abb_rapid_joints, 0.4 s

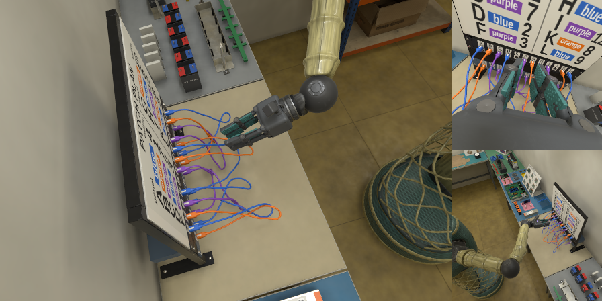R joints 123 54 49 116 25 60 101, 871 -327 1104, 92 -18 -35, -19 -98 0, 25. Torso joints 632. Base. Camera 981 39 1757, -11 -46 -88, -89 43 -12
MoveAbsJ [123.1,54.3,49.3,116.1,25.0,59.7,100.9], vmax, fine, tool0;
g_MoveTo 25.4;
Set_torso [631.6];
Set_base [0.0,0.0,0.0];

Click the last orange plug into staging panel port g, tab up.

MoveAbsJ [125.9,54.7,50.2,124.6,26.5,67.1,102.2], vmax, fine, tool0;
g_MoveTo 97.8;
Set_base [0.1,0.0,0.0];
